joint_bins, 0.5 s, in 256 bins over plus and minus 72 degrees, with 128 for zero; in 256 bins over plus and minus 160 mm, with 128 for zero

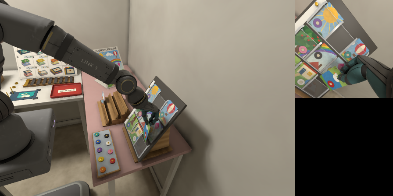R joints 28 20 18 106 -15 21 6, 543 -95 217, -4 -5 -100, 99 -13 -3, 0, tips 13 35 104, 18 44 105, 4 43 105. Torso joints 580. Base. Camera 333 -450 611, 39 73 -56, 91 -40 11

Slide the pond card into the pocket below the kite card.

141 133 140 129 134 122 107 0 128 128 128 128 128 128 128 128 128 128 128 128 128
